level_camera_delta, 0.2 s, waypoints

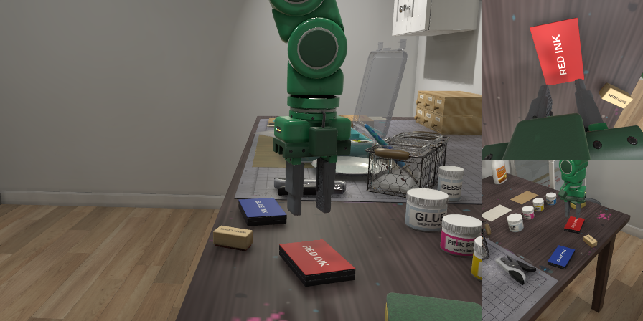R 96 203 610, -1 100 0, -97 -1 -26, 34. Camera 1036, 0 22 97, 100 0 0

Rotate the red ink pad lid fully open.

R503499496500500499500
